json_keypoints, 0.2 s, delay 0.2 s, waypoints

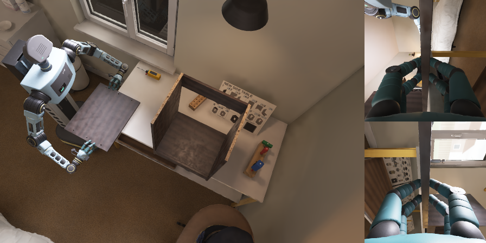R 370 -276 748, 25 97 0, -1 0 100, 7, tips 19 -12 130, 19 12 131, -19 12 131, -19 -12 131. L 319 194 748, -7 -100 0, 0 0 -100, 7, tips 19 12 130, 19 -11 131, -19 -11 131, -19 12 131. Base. Camera 1026 -656 2448, -4 41 -91, 96 28 8
{"right": {"points": [340.2, -392.6, 747.3, 370.4, -276.4, 733.9, 370.2, -276.4, 761.2], "thumb": [18.5, -11.6, 130.1], "index": [18.6, 11.9, 130.6], "middle": [-18.6, 11.6, 130.9], "ring": [-18.6, -11.9, 131.0]}, "left": {"points": [326.9, 313.6, 747.7, 318.7, 193.8, 734.2, 318.6, 193.9, 761.5], "thumb": [18.5, 12.0, 130.1], "index": [18.6, -11.5, 130.7], "middle": [-18.6, -11.4, 130.8], "ring": [-18.6, 12.1, 131.0]}, "base": [0.0, 0.0, 0.000]}

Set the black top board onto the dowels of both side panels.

{"right": {"points": [340.5, -393.3, 760.1, 370.2, -277.1, 749.6, 370.2, -277.0, 769.6], "thumb": [18.5, 24.7, 101.5], "index": [18.6, -36.0, 82.2], "middle": [-18.6, -36.3, 80.6], "ring": [-18.6, 37.5, 79.6]}, "left": {"points": [327.6, 313.6, 760.7, 318.5, 194.0, 749.8, 318.6, 193.9, 769.8], "thumb": [18.5, -23.9, 103.1], "index": [18.6, 36.0, 82.0], "middle": [-18.6, 37.0, 81.1], "ring": [-18.6, -36.9, 80.4]}, "base": [0.2, 0.3, 0.000]}
